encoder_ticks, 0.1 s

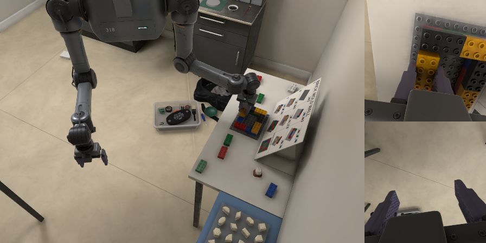R joints 7 0 -6 94 2 -101 4, 469 -206 119, 0 0 -100, 0 -100 0, 94. L joints -7 -5 53 101 41 -94 51, 183 547 60, 0 0 -100, 57 82 0, 30. Torso joints 659. Base. Camera 1117 143 1193, -62 5 -79, 9 100 -1
2123,2044,1980,3122,2068,898,2096,94,1974,1991,2654,3192,2516,984,2627,30,659,0,0,2048

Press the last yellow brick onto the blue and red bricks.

2123,2044,1980,3122,2068,898,2096,94,1989,1983,2671,3172,2511,1008,2613,0,659,0,0,2048
